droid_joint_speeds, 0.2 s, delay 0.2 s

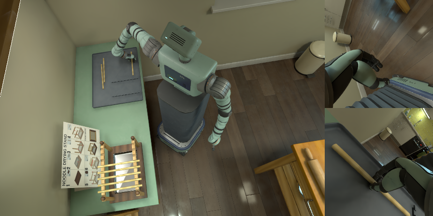R joints -44 70 -10 71 126 -87 -153, -74 -593 817, 1 -1 -100, -70 72 -1, 8, tips 12 25 106, 18 46 105, 4 46 105. L joints -12 16 -9 47 38 -69 148, 39 354 555, 5 -40 -92, 79 -55 28, 30, tips 13 -18 104, 17 -61 105, 3 -60 105. Torso joints 369. Base. Camera 620 382 2300, -30 -29 -91, -60 80 -6

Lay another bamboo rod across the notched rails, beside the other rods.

[-0.24, 0.15, 0.14, 0.23, 0.11, 0.03, 0.05, 1.00, 0.000, 0.000, 0.000, 0.002, -0.009, -0.003, 0.000, -0.005, -0.001, 0.01, 0.00, 0.00, -0.01, 0.00, 0.00, -0.01, 0.63, 0.000, 0.000, 0.000, 0.000, 0.000, 0.000, 0.000, 0.000, 0.000, 0.000, 0.000, 0.000, 0.00]
